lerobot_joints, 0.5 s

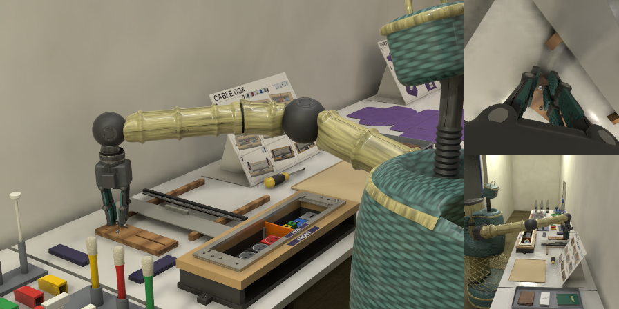R joints 104 -4 80 58 108 88 -75, 839 251 33, 0 -1 -100, -70 -71 1, 18. Torso joints 365. Base. Camera -621 964 698, 77 -57 -30, -60 -80 -2
{"j1.pos": 103.9, "j2.pos": -4.2, "j3.pos": 79.6, "j4.pos": 57.9, "j5.pos": 107.8, "j6.pos": 88.4, "j7.pos": -74.9, "grip.pos": 16, "t1.pos": 365.1, "forward.pos": 0.0, "left.pos": 0.0, "turn_left.pos": 0.0}

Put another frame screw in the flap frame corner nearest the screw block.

{"j1.pos": 103.8, "j2.pos": -4.0, "j3.pos": 79.6, "j4.pos": 58.1, "j5.pos": 107.7, "j6.pos": 88.1, "j7.pos": -74.8, "grip.pos": 0, "t1.pos": 365.0, "forward.pos": 0.1, "left.pos": 0.0, "turn_left.pos": 0.0}
